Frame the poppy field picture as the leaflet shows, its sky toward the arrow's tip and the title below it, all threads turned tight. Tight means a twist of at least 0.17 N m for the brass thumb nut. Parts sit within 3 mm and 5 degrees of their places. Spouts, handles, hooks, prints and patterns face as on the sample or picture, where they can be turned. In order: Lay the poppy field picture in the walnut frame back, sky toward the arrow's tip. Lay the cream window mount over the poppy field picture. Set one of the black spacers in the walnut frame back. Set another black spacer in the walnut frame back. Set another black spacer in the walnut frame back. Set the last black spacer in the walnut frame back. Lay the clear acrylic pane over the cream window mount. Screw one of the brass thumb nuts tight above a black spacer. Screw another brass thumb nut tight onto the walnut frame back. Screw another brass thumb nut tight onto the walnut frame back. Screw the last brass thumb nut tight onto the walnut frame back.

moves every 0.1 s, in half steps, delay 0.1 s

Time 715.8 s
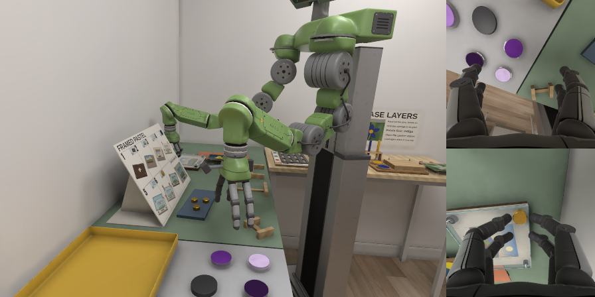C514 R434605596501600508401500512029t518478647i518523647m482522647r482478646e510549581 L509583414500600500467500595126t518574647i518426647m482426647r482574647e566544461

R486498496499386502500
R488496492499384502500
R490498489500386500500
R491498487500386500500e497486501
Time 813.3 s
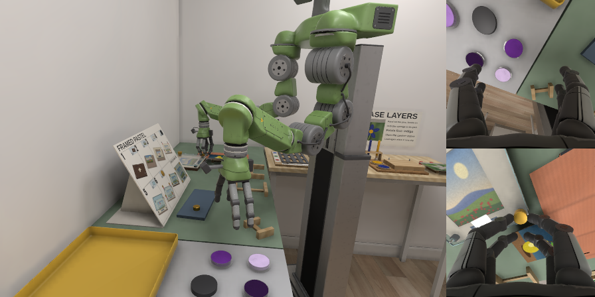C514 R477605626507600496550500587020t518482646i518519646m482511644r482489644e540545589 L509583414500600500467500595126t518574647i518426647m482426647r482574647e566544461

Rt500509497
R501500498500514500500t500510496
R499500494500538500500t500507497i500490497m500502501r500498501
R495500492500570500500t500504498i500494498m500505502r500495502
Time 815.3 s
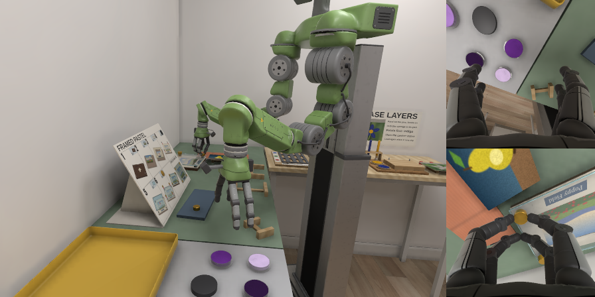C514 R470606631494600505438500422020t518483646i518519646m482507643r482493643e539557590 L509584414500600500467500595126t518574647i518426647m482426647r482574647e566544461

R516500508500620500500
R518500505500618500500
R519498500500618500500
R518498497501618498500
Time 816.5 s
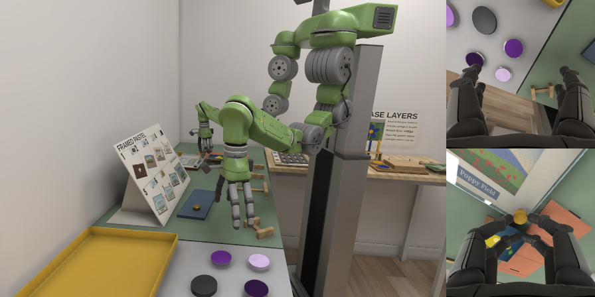C514 R477606630507600504454500589023t518481646i518520647m482507643r482492643e538561590 L509583414500600500467500595126t518574647i518426647m482426647r482574647e566544461

Rt500498500i500503500m500503500r500497500
Rt500497500m500503500r500497500
Rt500499500i500501500m500508502r500492502
R502498501500486500500m500510503r500491503
R500498504500464500500m500509503r500491503
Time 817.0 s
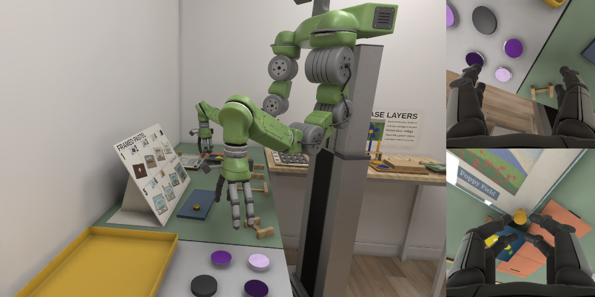C514 R477606630507600504453500588029t518478647i518522647m482514644r482486644e538560590 L509583414500600500467500595126t518574647i518426647m482426647r482574647e566544461

R497498508500434500500m500506502
R494500510500408500500t501500500m500504501r500496501
R489500510500392500500
R486498507499386502500
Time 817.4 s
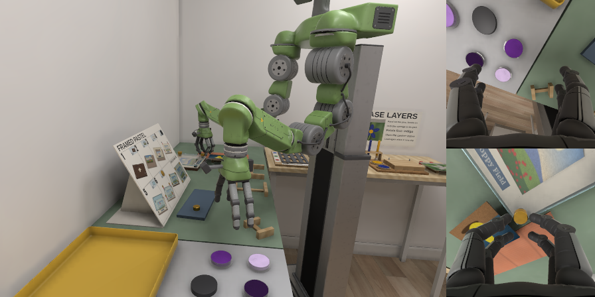C514 R476606632505600507416500553029t518478647i518522647m482521646r482479646e538560590 L509583414500600500467500595126t518574647i518426647m482426647r482574647e566544461

R486498503499386502500
R486498500500384500500
R486500496500386500500
R487498494499386502500
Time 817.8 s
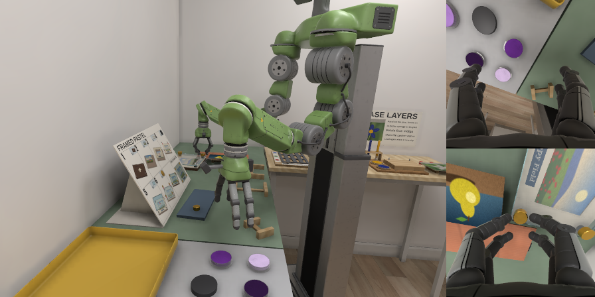C514 R472605632499600507403500475029t519478647i518522647m482522646r482478646e539559590 L509583414500600500467500595126t518574647i518426647m482426647r482574647e566544461

R489500491499386502500
R490498489502386501500
R493498486502386501500
R496498483500384500500
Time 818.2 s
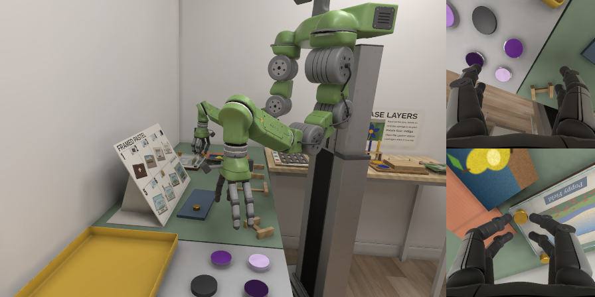C514 R470606630493600504452500412029t519478647i518522647m482522646r482478646e539558590 L509583414500600500467500595126t518574647i518426647m482426647r482574647e566544461

R499498483500384500500
R503500485500386500500
R505500484499386502500
R509498487499386502500
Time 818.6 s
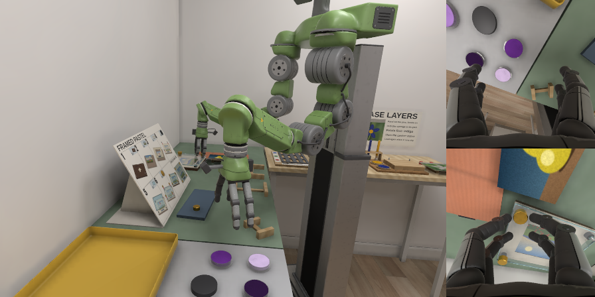C514 R469606627493600498532500405029t519478647i518522647m482522646r482478646e539556590 L509583414500600500467500595126t518574647i518426647m482426647r482574647e566544461

R510496488500386500500
R515498488500386500500
R515500491500384500500
R518500495500386500500
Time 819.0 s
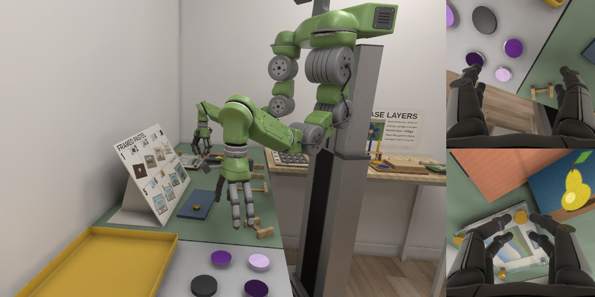C514 R471606624497600493591500458029t519478647i518522647m482522646r482478646e539554590 L509583414500600500467500595126t518574647i518426647m482426647r482574647e566544461

R518498497500386500500
R518498502499386502500
R517498504500390500500
R515498507500398500500
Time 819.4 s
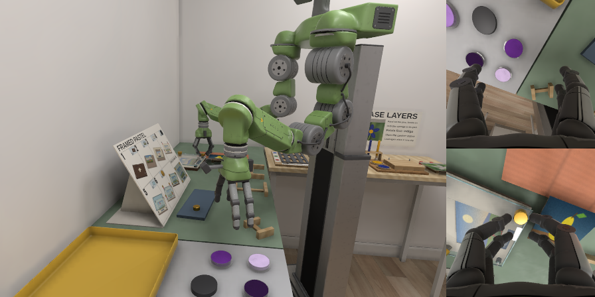C514 R475606624503600493593500537029t519478647i518522647m482522646r482478646e539550589 L509583414500600500467500595126t518574647i518426647m482426647r482574647e566544461

R510498506500420500500
R507500504500452500500
R503500502500478500500
hold
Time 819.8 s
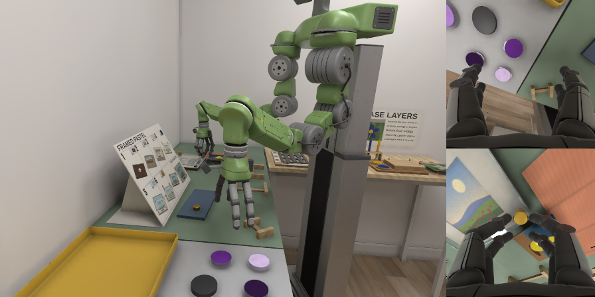C514 R477606625506600495565500576029t519478647i518522647m482522646r482478646e539548589 L509583414500600500467500595126t518574647i518426647m482426647r482574647e566544461

hold
R503498499
hold
Rt500505500i500495500m500495500r500505500
hold
Rt500505500i500495500
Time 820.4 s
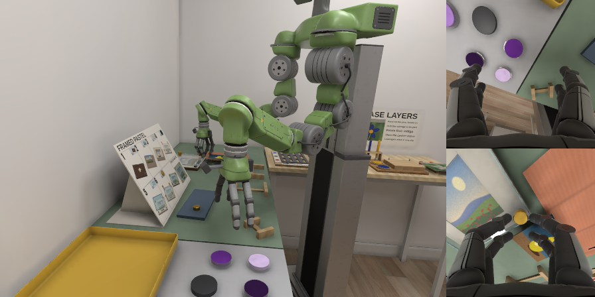C514 R477606625506600495564500577028t519478647i518522647m482522646r482478646e539547589 L509583414500600500467500595126t518574647i518426647m482426647r482574647e566544461

R502498501t499500500i500499500m500495500r500505500
Rt500504499i500495498m500496499r500503499
Rt500507497i500489496m500492497r500508497
Rt500511496i500485495m500490496r500511496
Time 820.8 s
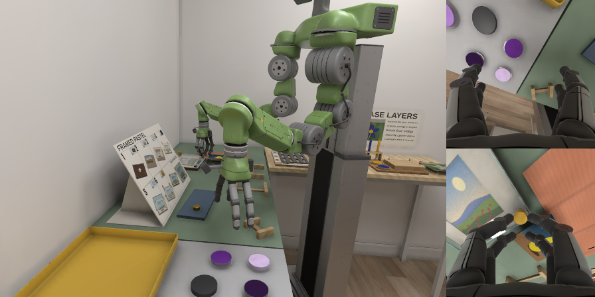C514 R477606625506600495564500577022t518481647i518519647m482515646r482484646e539547589 L509583414500600500467500595126t518574647i518426647m482426647r482574647e566544461

Ri500486495r500509496
Rt500511496i500486495m500494498r500506498
hold
R501498498500512500500
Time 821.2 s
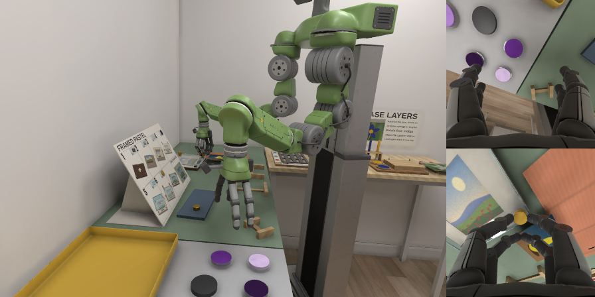C514 R477606625506600495564500577020t519482647i518518646m482507643r482493643e539547589 L509583414500600500467500595126t518574647i518426647m482426647r482574647e566544461

R498498496500536500500
R494500494502566501500
R490500494502594501500
R487498494500608500500
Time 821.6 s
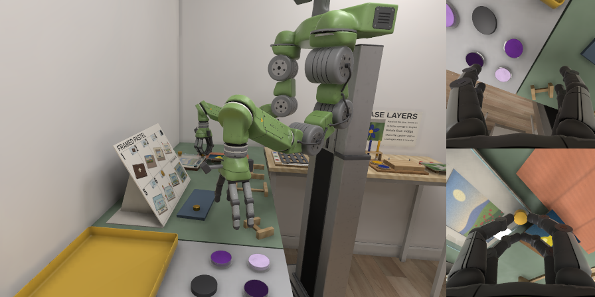C514 R476606624505600494581500559020t518483647i518518646m482507643r482493643e539549589 L509583414500600500467500595126t518574647i518426647m482426647r482574647e566544461

R485498497499614502500
R486498500500614500500
R486498503500616500500
R487500506500616500500
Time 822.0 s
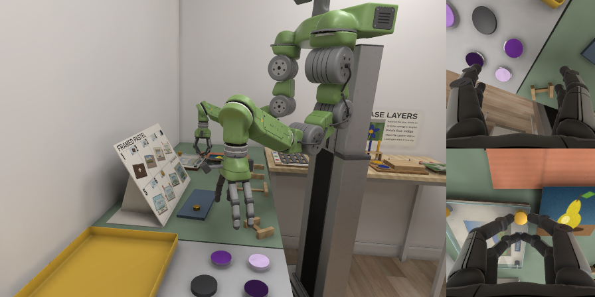C514 R473606624499600493599500484020t518483646i518518646m482507643r482493643e539553590 L509583414500600500467500595126t518574647i518426647m482426647r482574647e566544461

R489498510500614500500
R491498513500614500500
R493500515500614500500
R497498515500614500500
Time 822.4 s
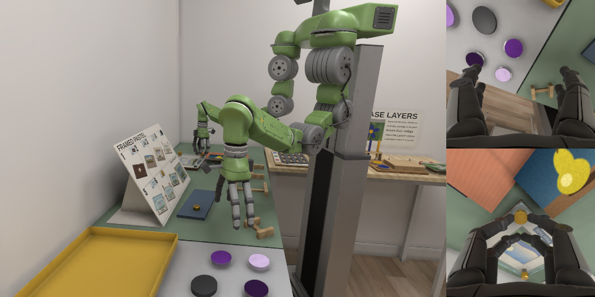C514 R470606626494600496556500417020t518483646i518519647m482507643r482493643e539556590 L509583414500600500467500595126t518574647i518426647m482426647r482574647e566544461

R502498516500614500500
R504500517500616500500
R506498516500616500500
R510498514500616500500
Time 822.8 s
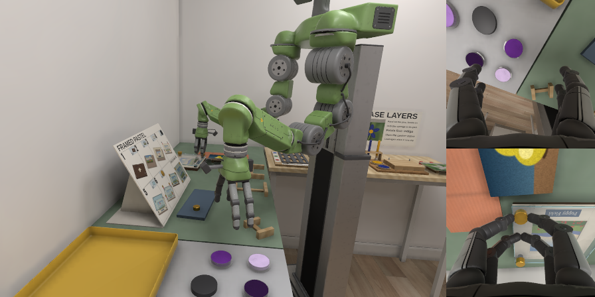C514 R469606629493600501478500403020t519483646i518519647m482507643r482493643e539558590 L509583414500600500467500595126t518574647i518426647m482426647r482574647e566544461

R511498512500614500500
R512498510501614498500
R515500507501614498500
R517498504500614500500
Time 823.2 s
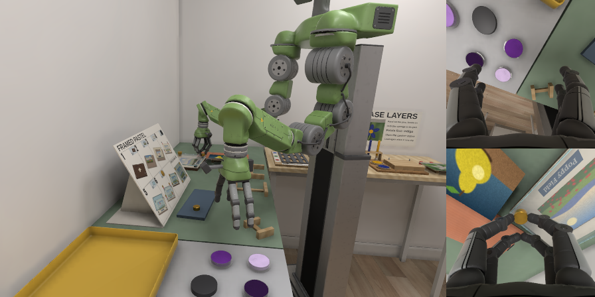C514 R471606632496600506413500450020t519483646i518519646m482507643r482493643e539560590 L509583414500600500467500595126t518574647i518426647m482426647r482574647e566544461

R519498500500614500500
R518498497500616500500
R516500494500616500500
R514498493500610500500
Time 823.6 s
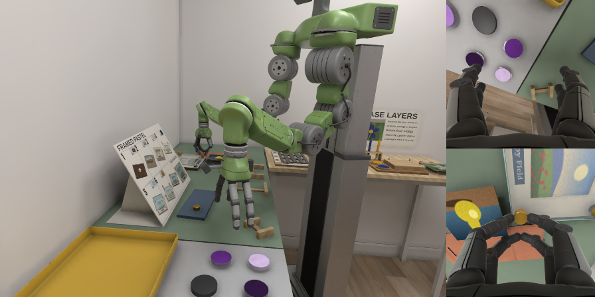C514 R475606632502600507404500529020t519483646i518519646m482507643r482493643e538561590 L509583414500600500467500595126t518574647i518426647m482426647r482574647e566544461

R513498491500600500500
R510498492500578500500t500505499i499492498m500499500r500501500
R506498494500548500500t500499500i500499500m500499500r500501500
R504498498500522500500i500501500m500501500r500499500
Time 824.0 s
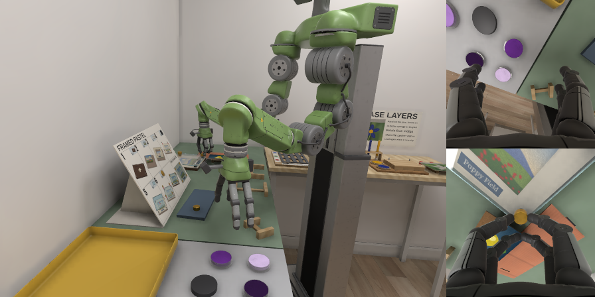C514 R477606630506600504445500584020t519483647i518519647m482507643r482493643e538561590 L509583414500600500467500595126t518574647i518426647m482426647r482574647e566544461

R503498499500508500500t500499500i500502500m500502500r500498500
Rt500499500i500502500m500503500r500497500
Rt500498500i500503500m500503500r500497500
Rt500496499m500504500r500496500
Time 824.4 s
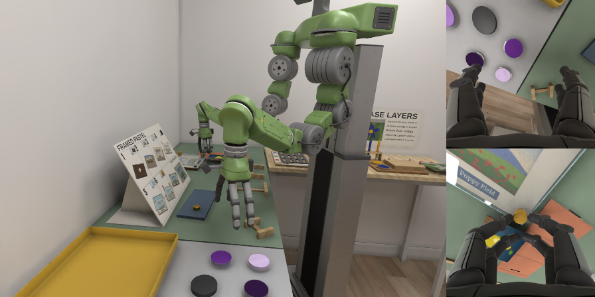C514 R477606630507600504454500589024t519480647i518521647m482509643r482491643e538561590 L509583414500600500467500595126t518574647i518426647m482426647r482574647e566544461

Rt500497500i500501500m500506501r500494501
Rt500499500m500509502r500492502
R502498501500486500500m500508502r500492502
R500498504500462500500m500507502r500493502
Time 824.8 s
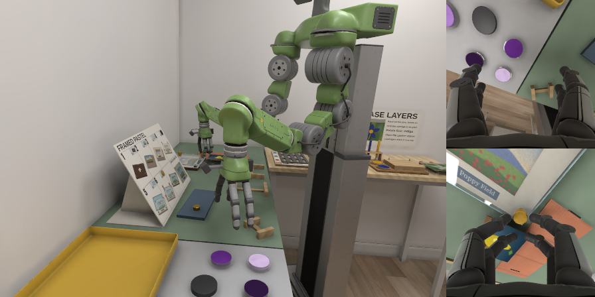C514 R477606630507600504454500589030t519477647i518523647m482515644r482485644e538561590 L509583414500600500467500595126t518574647i518426647m482426647r482574647e566544461

R496498507500432500500
R492498509500406500500m500503501r500497501
R489500510500390500500
R487500506500384500500
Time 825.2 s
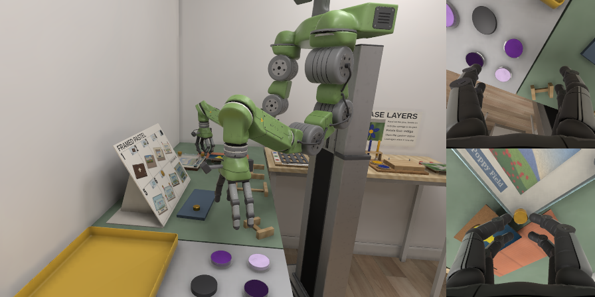C514 R476606631505600506421500561029t519478647i518523647m482521646r482479646e538561590 L509583414500600500467500595126t518574647i518426647m482426647r482574647e566544461

R486498503500384500500
R486496500499384502500
R488498497499386502500
R487498494500384500500
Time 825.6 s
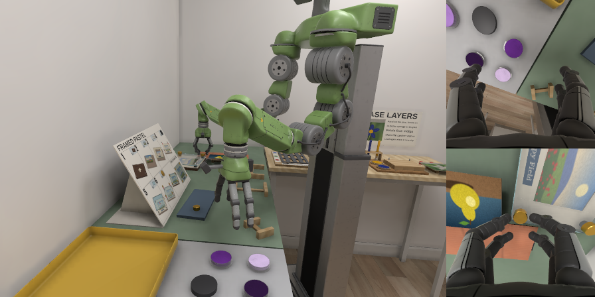C514 R473606632499600507402500483029t519478647i518523647m482522646r482478646e538560590 L509583414500600500467500595126t518574647i518426647m482426647r482574647e566544461

R488498490500384500500
R489498488500384500500
R493498486499384502500
R496500483499384502500
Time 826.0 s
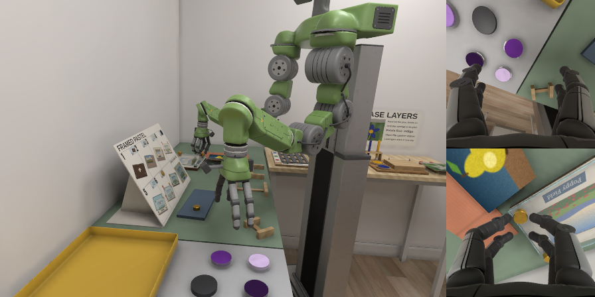C514 R470605631494600504446500416029t519478647i518523647m482522646r482478646e539559590 L509583414500600500467500595126t518574647i518426647m482426647r482574647e566544461

R501498484502384501500
R504498483502384501500
R506498483500384500500
R510498485500384500500
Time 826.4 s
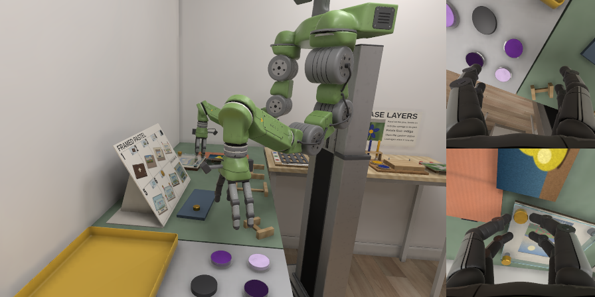C514 R469605627493600498526500403029t519478647i518523647m482522646r482478646e539557590 L509583414500600500467500595126t518574647i518426647m482426647r482574647e566544461

R512498489500384500500
R514498490500384500500
R516498494500382500500
R519500496500382500500
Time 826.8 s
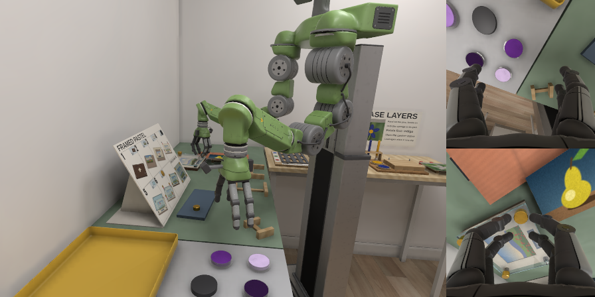C514 R471605624497600494588500453029t519478647i518523647m482522646r482478646e539555590 L509583414500600500467500595126t518574647i518426647m482426647r482574647e566544461

R520498499500384500500
R518498502500384500500
R516498505500384500500
R516498508500384500500
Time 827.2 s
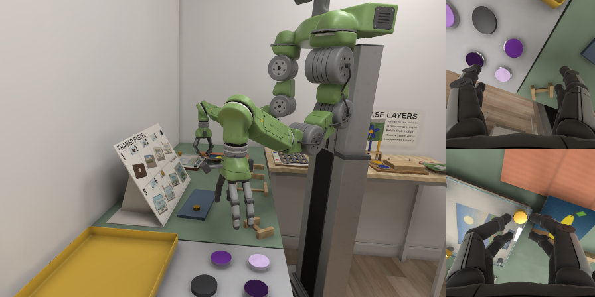C514 R475605624503600493594500534029t519478647i518523647m482522646r482478646e539551589 L509583414500600500467500595126t518574647i518426647m482426647r482574647e566544461

R512498510500390500500
R510498511500398500500
R508498510500420500500
R505498508500450500500
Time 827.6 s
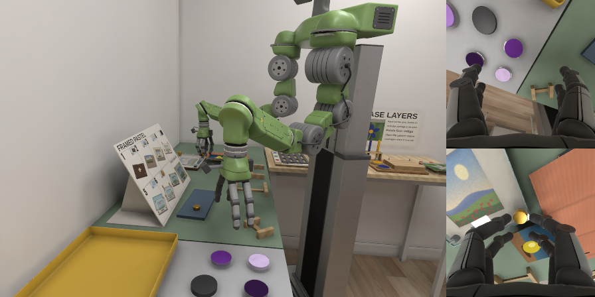C514 R477605626507600497542500591029t519478647i518523647m482522646r482478646e540548589 L509583414500600500467500595126t518574647i518426647m482426647r482574647e566544461

R502500504500476500500
hold
hold
hold
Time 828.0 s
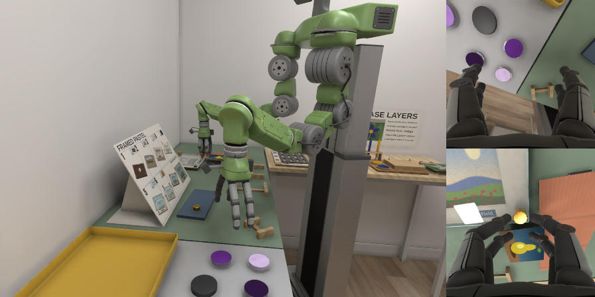C514 R477605627507600499520500598029t519478647i518523647m482522646r482478646e540547589 L509583414500600500467500595126t518574647i518426647m482426647r482574647e566544461

R503498499t500506500i500494500m500496500r500504500
hold
Rt500506500i500494500m500495500r500504500
Rt500500499i500499499m500495500r500504500
Rt500503499i500496499m500499500r500501500
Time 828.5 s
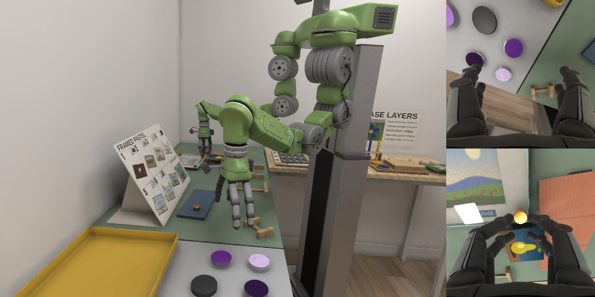C514 R478605627507600499520500598022t519482647i518519647m482519646r482482646e540547589 L509583414500600500467500595126t518574647i518426647m482426647r482574647e566544461

Rt500512495i500484493m500488495r500512495
Rt500520492i500473488m500477489r500523489
Rt500523489i500468484m500474486r500526486
Rt500517493i500477490m500488494r500512494
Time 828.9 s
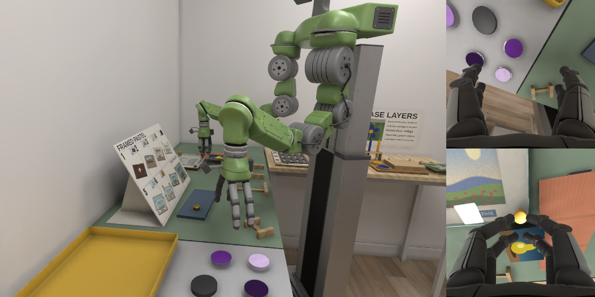C514 R477605627507600499520500598015t519484646i518515645m482507642r482493642e540546589 L509583414500600500467500595126t518574647i518426647m482426647r482574647e566544461

Rm500490496r500510496
Rt500512495i500480491m500491496r500509496
Rt500510496i500482492m500493497r500507497
Rt500509497i500484494m500495498r500505498
R503508499t500514494i500476489m500487494r500513494
R503512499t500517492i500473486m500484491r500517491
R502516497498514499500t500518491i500472485m500483490
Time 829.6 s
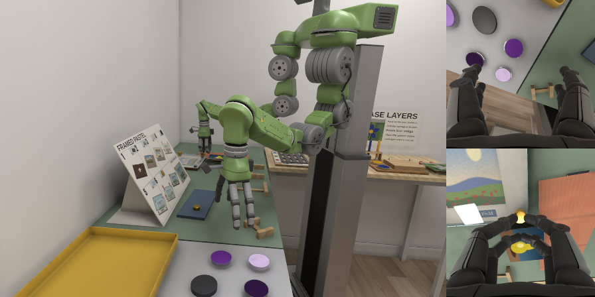C514 R477604627507600499520499598009t519488645i518513645m482505642r482494642e540546589 L509583414500600500467500595126t518574647i518426647m482426647r482574647e566544461

R502518494498538499500i500471484m500482489r500518490
R499518490498568496500t500519490i500470483m500481489r500519489
R496520488498594496500t500520489i500469482m500480488r500520488
R491520487497610498500t500521489i500468482m500479488r500521488
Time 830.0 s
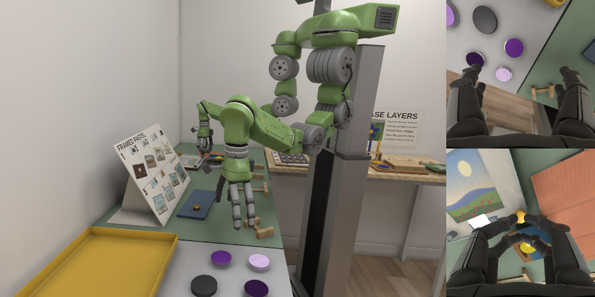C514 R477604626505600497551500586009t519489645i518513645m482505642r482495642e539548589 L509584414500600500467500595126t518574647i518426647m482426647r482574647e566544461

R489518488497616498500i500467481m500478487r500521487
R487518491497618498500
R484518495497618498500
R482518498497618498500
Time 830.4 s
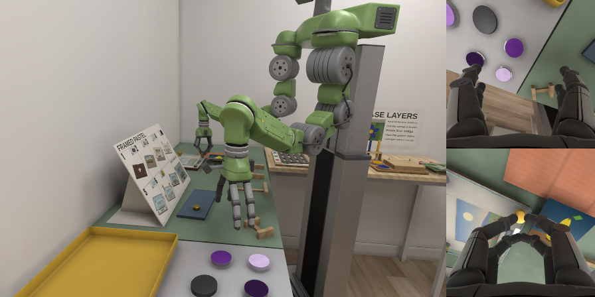C514 R474605624501600494598500521009t519489645i518514645m482505642r482495642e539551589 L510584414500600500467500595126t518574647i518426647m482426647r482574647e566544461

R483518501496618500500
R484518506497616501500
R485518509497618501500
R487518513497618501500
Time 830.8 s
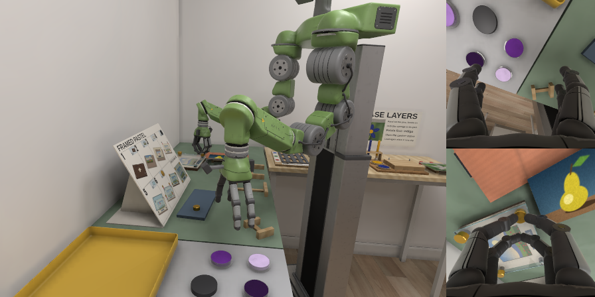C514 R471605625496600495581501442009t519489645i518514645m482505642r482495642e539555590 L510583414500600500467500595126t518574647i518426647m482426647r482574647e566544461

R490518515496618502500
R494518517499616502500
R496520517499616502500
R500520519499612502500
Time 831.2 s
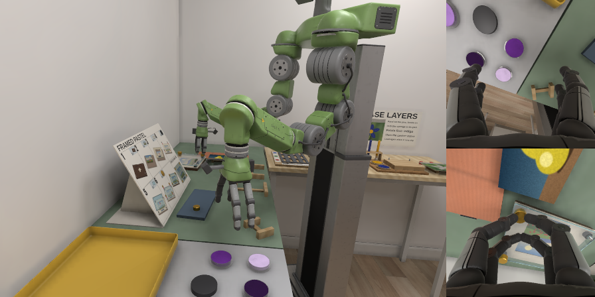C514 R469605627493600500512501401009t519489645i518514645m482505642r482495642e538557590 L510584414500600500467500595126t518574647i518426647m482426647r482574647e566544461

R504518517499604502500
R503518514499582502500
R503520509499550502500
R503520507499524502500
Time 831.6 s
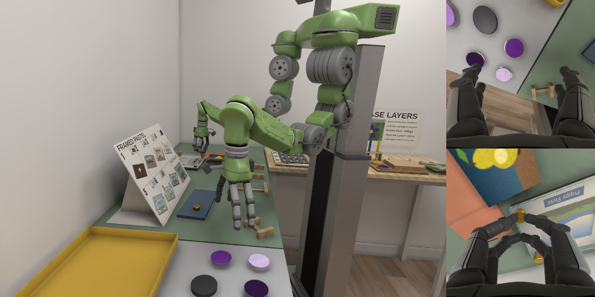C514 R470605630494600504449500414009t519489645i518514645m482505642r482495642e538559590 L510584413500600500467500595126t518574647i518426647m482426647r482574647e566544461

hold
hold
R501520506500522500500
R505520508500546500500
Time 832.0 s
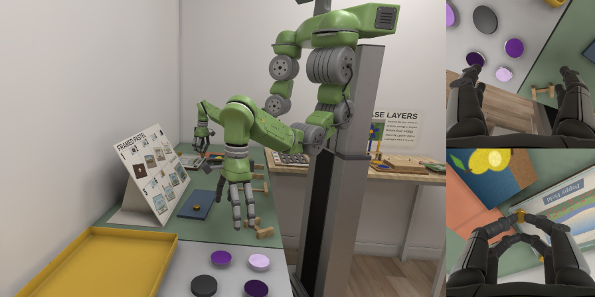C514 R470605630494600504443500418009t519489645i518514645m482505642r482495642e538559590 L510584413500600500467500595126t518574647i518426647m482426647r482574647e566544461

R508518510502572501500
R512518510502590501500
R515518510502600501500
R516520508500602500500
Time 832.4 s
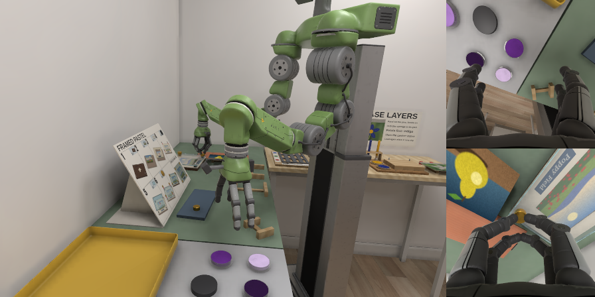C514 R471605632497600507409500458009t519489645i518513645m482505642r482495642e538559590 L509584414500600500467500595126t518574647i518426647m482426647r482574647e566544461

R517520506500602500500
R518520502501602498500
R516518501503596499500
R516518498503584499500
